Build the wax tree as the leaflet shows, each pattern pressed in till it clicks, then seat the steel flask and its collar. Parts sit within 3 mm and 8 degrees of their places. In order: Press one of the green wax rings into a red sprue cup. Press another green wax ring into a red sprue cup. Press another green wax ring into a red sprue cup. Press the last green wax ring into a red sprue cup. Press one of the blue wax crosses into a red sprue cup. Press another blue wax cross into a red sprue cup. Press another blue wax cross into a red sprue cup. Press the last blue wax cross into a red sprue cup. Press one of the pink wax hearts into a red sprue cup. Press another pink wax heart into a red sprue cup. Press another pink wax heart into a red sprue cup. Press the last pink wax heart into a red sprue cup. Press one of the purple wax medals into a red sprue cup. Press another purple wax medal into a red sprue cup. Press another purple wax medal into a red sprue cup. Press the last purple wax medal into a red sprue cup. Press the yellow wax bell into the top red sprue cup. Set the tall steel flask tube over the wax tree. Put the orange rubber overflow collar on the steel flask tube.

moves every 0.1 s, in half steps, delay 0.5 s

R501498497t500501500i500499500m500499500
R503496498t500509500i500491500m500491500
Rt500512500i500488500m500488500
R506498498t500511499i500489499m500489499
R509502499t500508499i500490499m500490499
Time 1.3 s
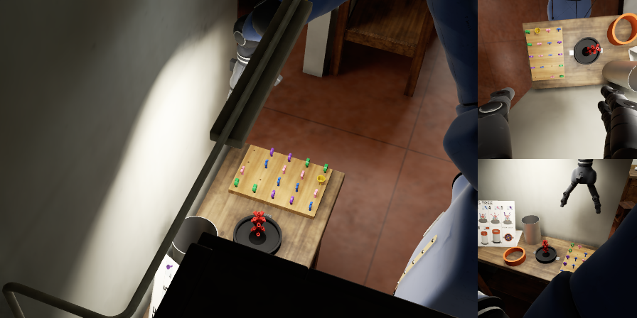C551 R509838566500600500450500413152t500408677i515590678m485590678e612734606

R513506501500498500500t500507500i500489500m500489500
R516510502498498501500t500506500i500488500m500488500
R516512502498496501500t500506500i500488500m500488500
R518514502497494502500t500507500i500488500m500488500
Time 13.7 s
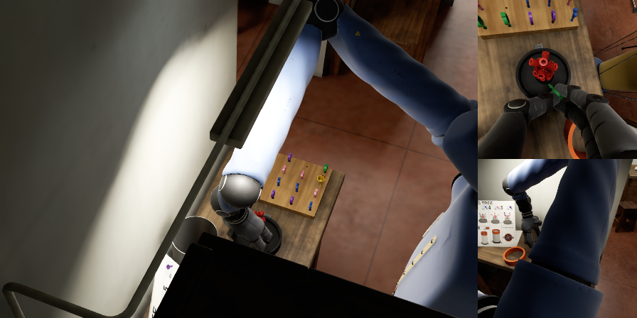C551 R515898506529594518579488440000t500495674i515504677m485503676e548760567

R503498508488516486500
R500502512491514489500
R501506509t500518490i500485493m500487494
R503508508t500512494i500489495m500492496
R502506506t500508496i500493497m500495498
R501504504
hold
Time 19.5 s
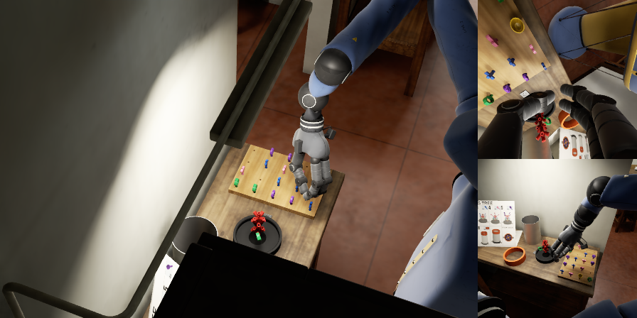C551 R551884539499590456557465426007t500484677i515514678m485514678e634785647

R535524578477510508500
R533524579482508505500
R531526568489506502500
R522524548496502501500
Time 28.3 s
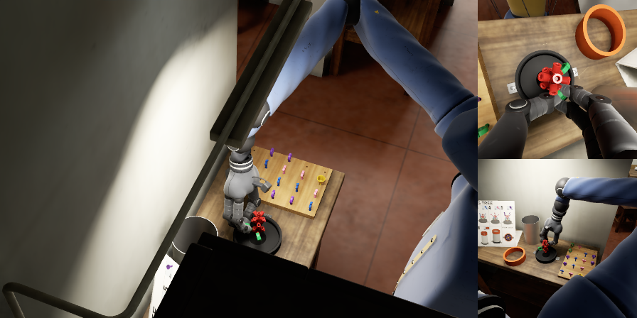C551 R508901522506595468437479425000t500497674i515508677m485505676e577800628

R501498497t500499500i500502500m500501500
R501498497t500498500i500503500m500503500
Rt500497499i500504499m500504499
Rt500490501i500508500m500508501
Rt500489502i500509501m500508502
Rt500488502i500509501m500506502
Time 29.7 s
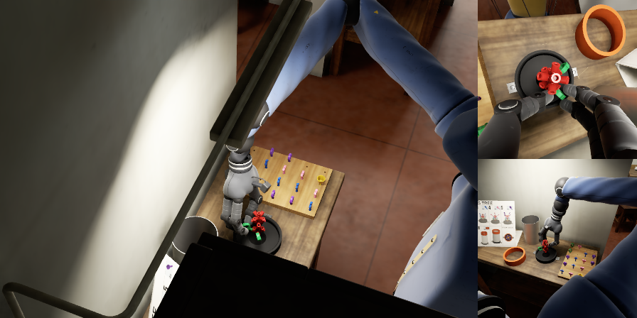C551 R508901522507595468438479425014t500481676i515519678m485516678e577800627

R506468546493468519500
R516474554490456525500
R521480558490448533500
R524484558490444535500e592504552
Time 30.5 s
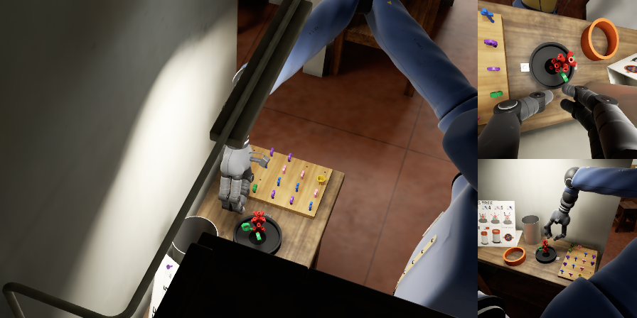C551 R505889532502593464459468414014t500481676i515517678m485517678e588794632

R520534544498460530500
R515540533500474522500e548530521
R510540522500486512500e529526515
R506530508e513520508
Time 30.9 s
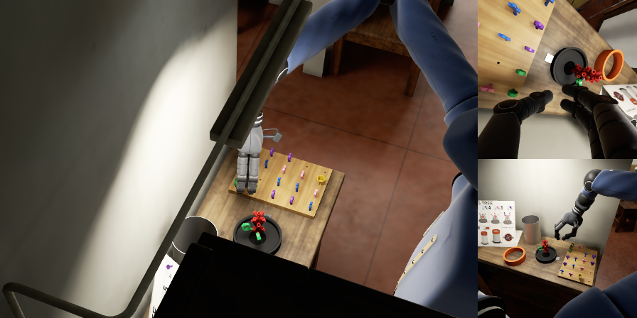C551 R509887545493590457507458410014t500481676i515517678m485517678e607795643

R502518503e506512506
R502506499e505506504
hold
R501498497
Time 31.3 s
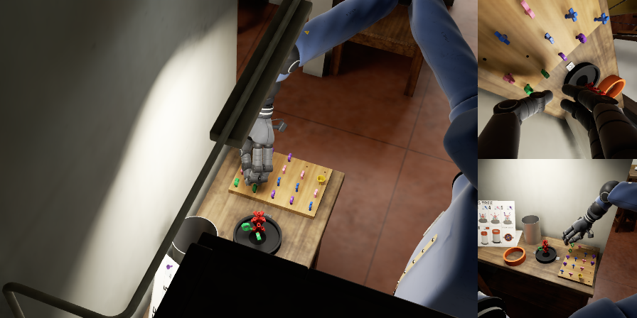C551 R513893556487587452542461418014t500481676i515517678m485517678e621802649

hold
hold
hold
R501506497
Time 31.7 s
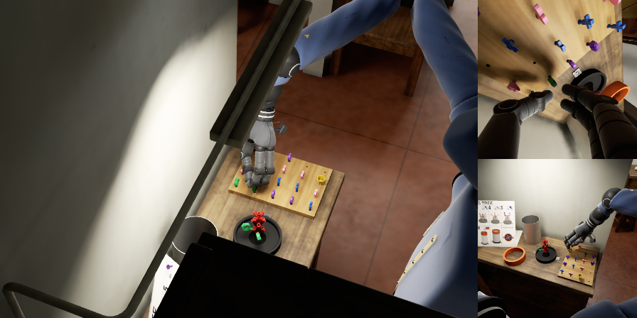C551 R514898557486586452545462419014t500481676i515517678m485517678e622804650

R502516499498502501500
R502524499
R502524499500502500500
R501522497
R501518497
R501510497
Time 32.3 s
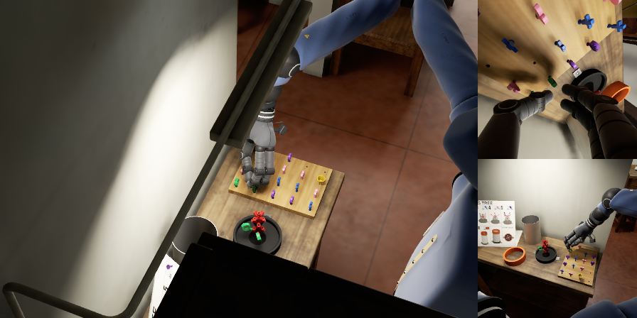C551 R514899557486587452544462419014t500481676i515517678m485517678e622805650

hold
hold
Rt500503500i500496500m500497500
Rt500504500i500495500m500496500
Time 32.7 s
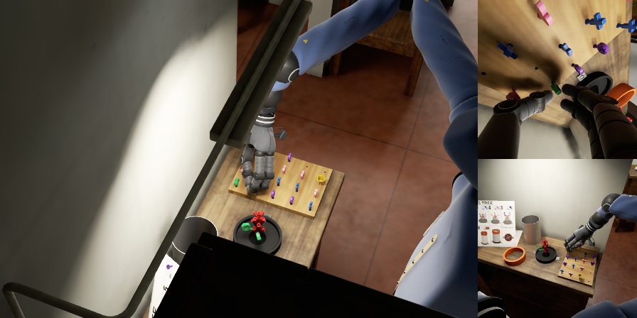C551 R514904558486586451543461419014t500481676i515517678m485517678e622808651

Ri500495500
Rt500504501i500495500m500496501
Rt500504501i500495500m500496501
Rt500504500i500495500m500495500
R501496497t500506500i500496500m500495500
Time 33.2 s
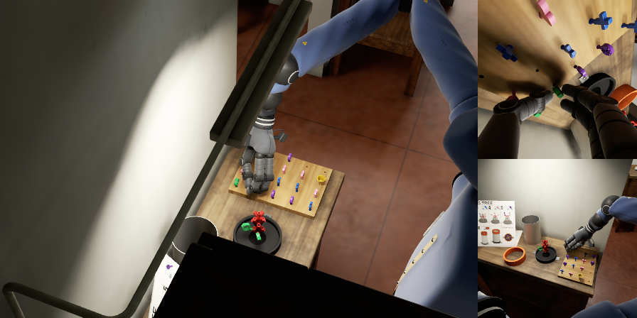C551 R514906558485586452543462418013t500481676i515517678m485516678e622809651

R501484497t500508497i500494498m500493498
R501470497500502500500t500518492i500486494m500486494e510484501
R502452496499506498500t500525485i500479489m500480489
R503444493499514496500t500525485i500479489m500481490
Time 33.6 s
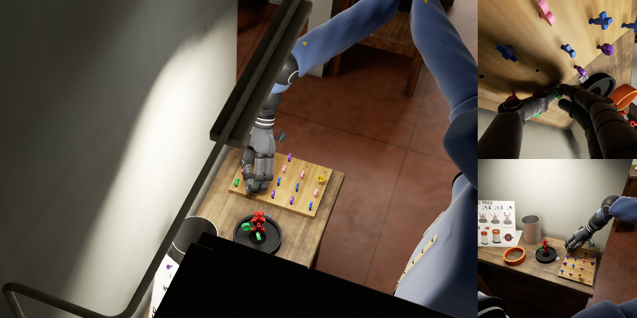C551 R514906558485586452543462418002t500486677i515511678m485512679e622809651

R502454489496532486500i500479489
R502470484490550478500
R504484481488560474500e513512506
R506492480488562474500e513512506
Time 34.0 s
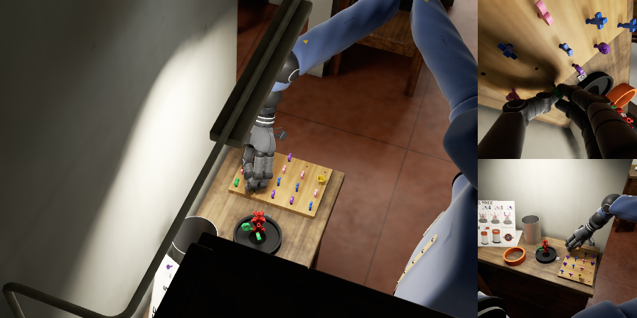C551 R514903558485586452543461418000t500492676i515507678m485505677e622808651

R506494477485564474500e513516506
R506498477482564473500e514522507
R507500478482564473500
R507498478482564473500
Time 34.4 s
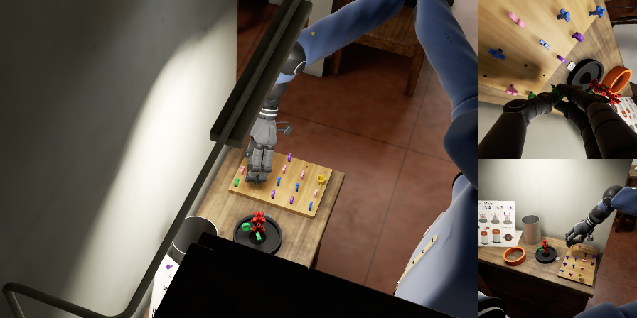C551 R514894556482586452520455413000t500495674i515506677m485503676e625805651

R505498478481564474500
R505498475480564473500e507516503
R506498477480562473500e507512503
R506498477478562474500e509516503
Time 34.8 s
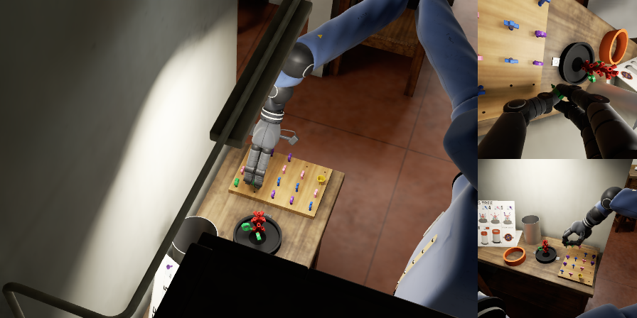C551 R515893552477585453470448420000t500495674i515506677m485503676e627808652

R506498477476562475500e513520506
R506498480476562475500e509522503
R505498478476560475500e508520504
R506500477476556478500e508516502
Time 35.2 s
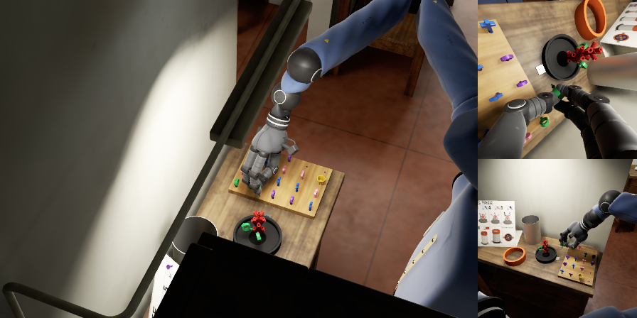C551 R516893548471584453428449452000t500495674i515506677m485503676e628812653

R507504471479546483500
R506508470484534487500
R503514469492518491500
R501518473
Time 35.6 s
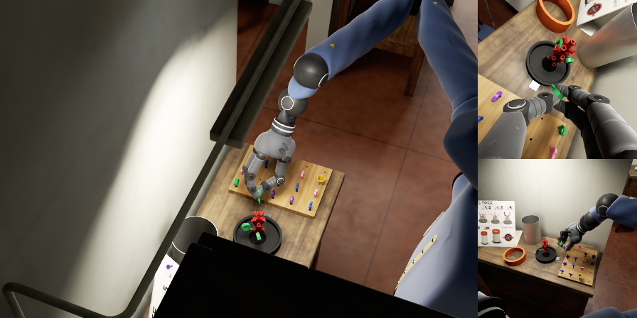C551 R517893544466582454408461498000t500495674i515506677m485503676e629814653

R501514480
R503508486
R502504489
R502502492
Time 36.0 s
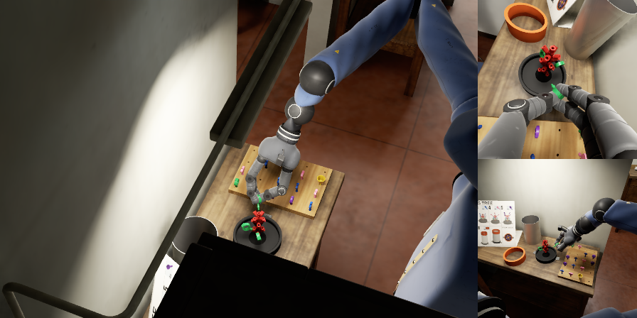C551 R518895538462580454409477535000t500495674i515506677m485503676e628817653

R500500493
R499500496
hold
hold
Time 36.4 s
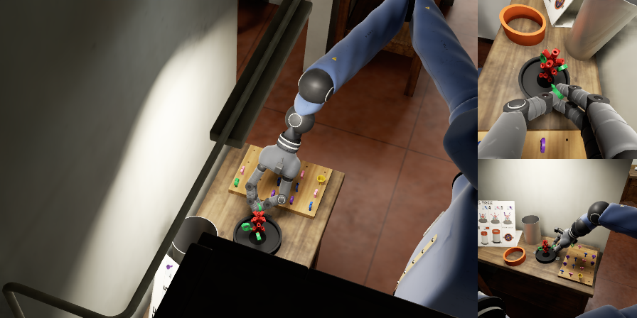C551 R519898534462580454410479537000t500495674i515506677m485503676e624819653

hold
hold
hold
R503498493503508505500
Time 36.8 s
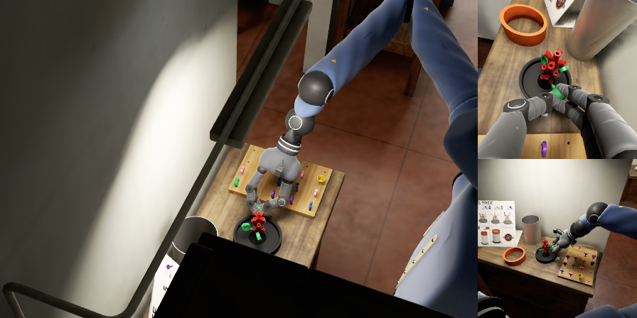C551 R518899533462580454410479537000t500495674i515506677m485503676e623819653

R503498491507512510500
R504500488506508508500
R503504486
R502508484
R500508486
R501504490
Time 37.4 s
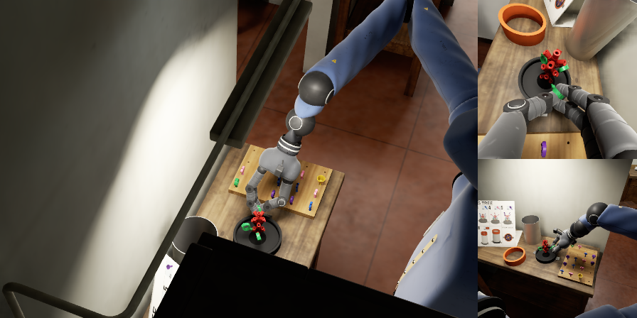C551 R518899533460580456411477539000t500495674i515506677m485503676e623819653

hold
hold
R502502492
R501506487
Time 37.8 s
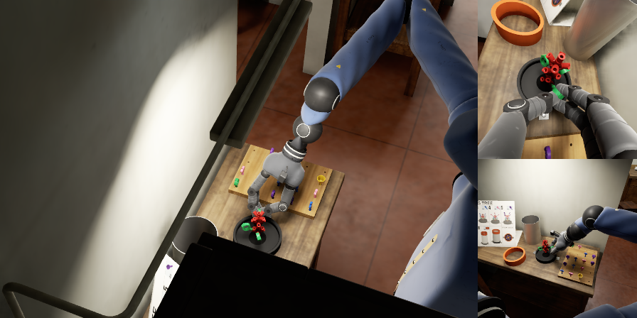C551 R519900531456580459413473541000t500495674i515506677m485503676e621820652

R502508484
R501512483
R501510483t500522487e494502499
hold
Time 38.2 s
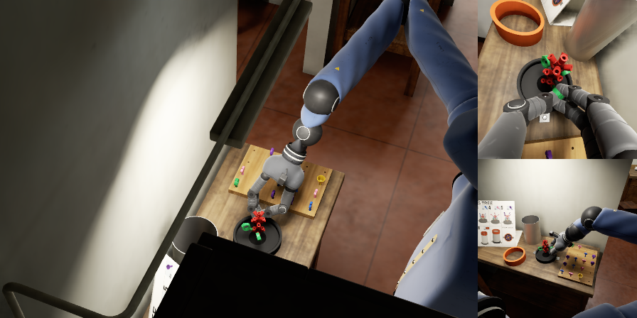C551 R519901530456580459413473541000t500495674i515506677m485503676e620821652

R501504490502500499500
R501500494
R501498497
R501496497
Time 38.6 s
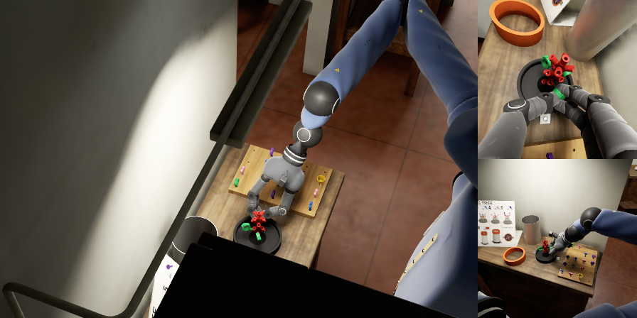C551 R519901530455579459413473542000t500496674i515507677m485503676e619821652

R501496497
hold
hold
R501498497t500512494i500489495m500491496
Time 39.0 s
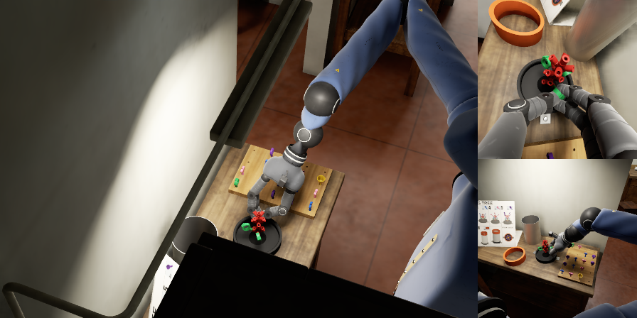C551 R519901530455580459414473542000t500496674i515507677m485503676e619820652

Rt500501500i500499500m500499500
Rt500499500i500501500m500501500
Rt500497500i500503500m500502500
Rt500496499i500503499m500503499
Rt500491500i500508499m500509500
Rt500490502i500510500m500510501
Rt500491503i500510501m500509502
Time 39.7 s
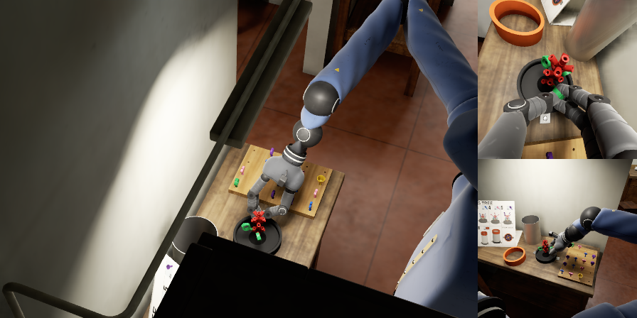C551 R519901530456580459413473542000t500495674i515507677m485504677e619820652

Rt500494502
Rt500497501i500501501m500503501
R501492502i500498500
R503482512i500498500
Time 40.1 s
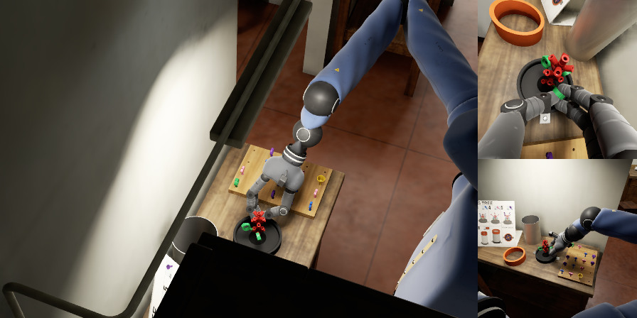C551 R519901530456580459413473542000t500491674i515510677m485507676e619820652

R502470525501496502500m500501500
R496460538503488505500
R491460542509474511500
R488470537517458518500e543490510
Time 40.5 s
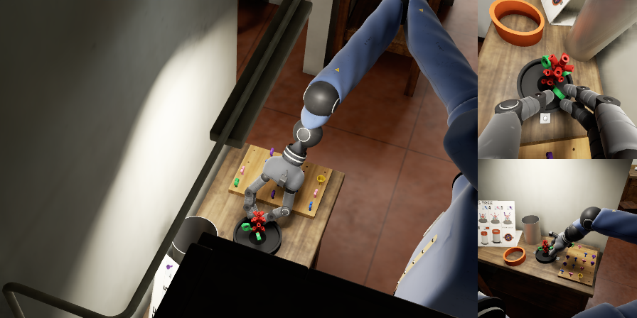C551 R519901530455580459413473542014t500482676i515520678m485516678e620820652

R487480530519446526500e534498504
R484484527521438529500e532502508
R483486525521438532500e525506505
R483486525521438532500e520502506
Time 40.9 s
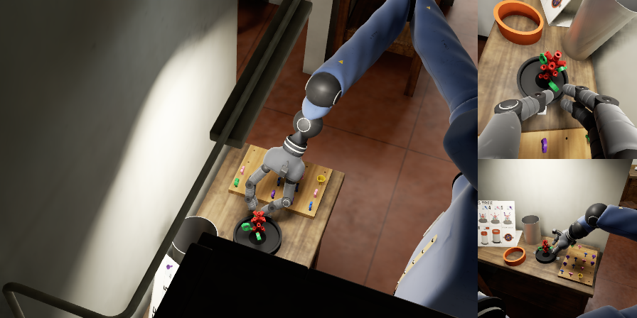C551 R519896535456579459412471538013t500481677i515518678m485517678e626818653

R483486525519438533500e517502503
R482488524519438536500e514502503
R482490524517438537500e511502502
R480492525518440538500
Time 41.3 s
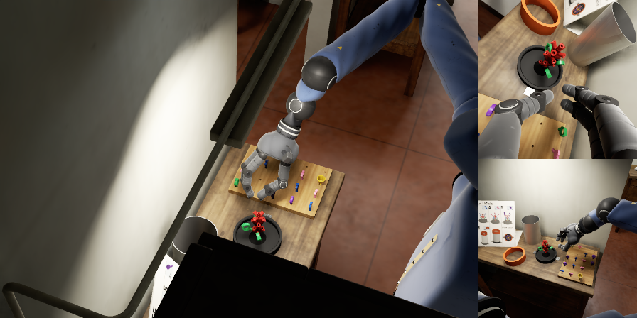C551 R516891543459578453412453500014t500481677i515518678m485517678e633817654

R482494527516442539500
R482494527516442539500
R482498527516442542500e499496498
R480504525514442543500
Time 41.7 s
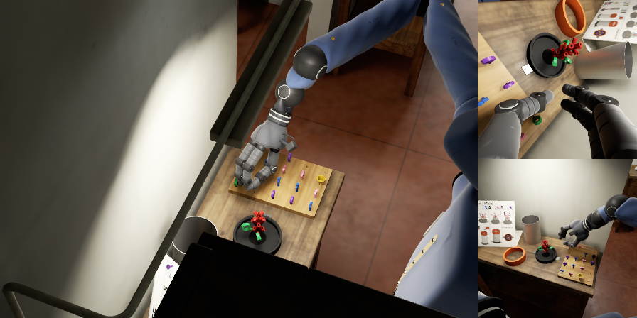C551 R512889549463576446436437456014t500481677i515518678m485517678e635816655

R482510524514444543500
R484516520511448543500
R486522519510456537500
R487532520507466529500
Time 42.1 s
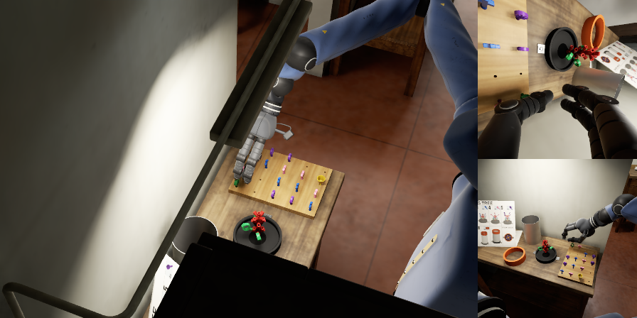C551 R508888555467572439481432429014t500481677i515518678m485517678e636816655

R488534515506478520500e490508499
R494530506e496506501
R500520500
hold
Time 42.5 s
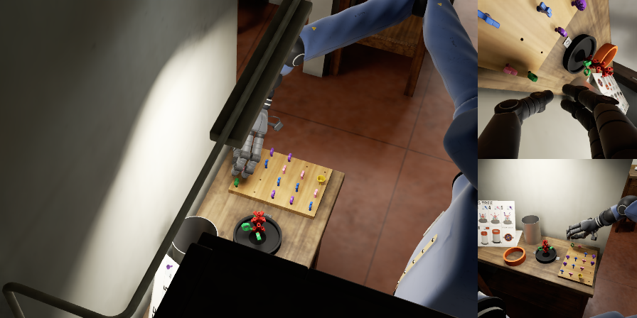C551 R504890560471569433533442426014t500481677i515518678m485517678e634816655

hold
hold
hold
hold
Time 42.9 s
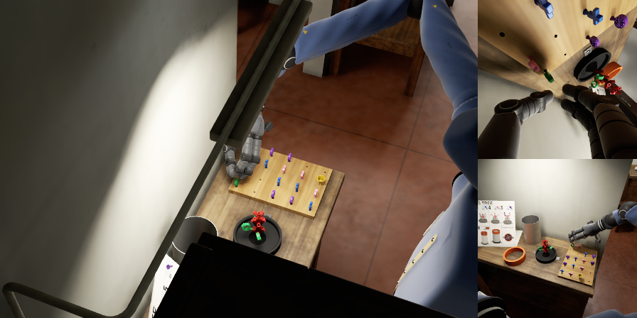C551 R502897563473567431554451431014t500481677i515518678m485517678e632818654

R498506497
R498516497500498500500
R499522496
R501524497
R501522497
R502518496
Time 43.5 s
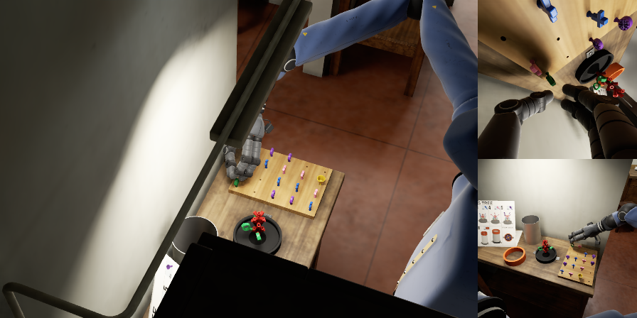C551 R502898563473567431553451431014t500481677i515518678m485517678e632818654

R502510496
hold
hold
Rt500504500i500496500m500496500
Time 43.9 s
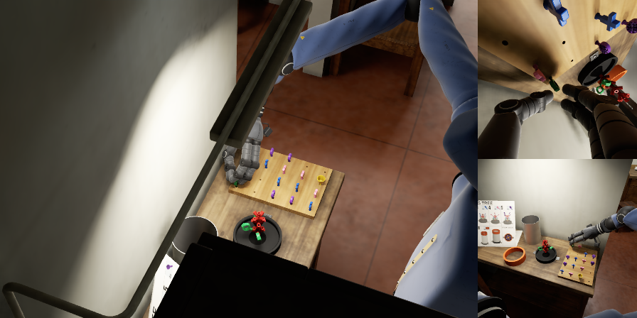C551 R502903563473567431554451432014t500481677i515518678m485517678e630821654

Rt500505500m500495500
Rt500505500i500496500
Rt500505500i500496500m500495500
Rt500505500i500496500m500495500
Rt500505500i500496500m500495500
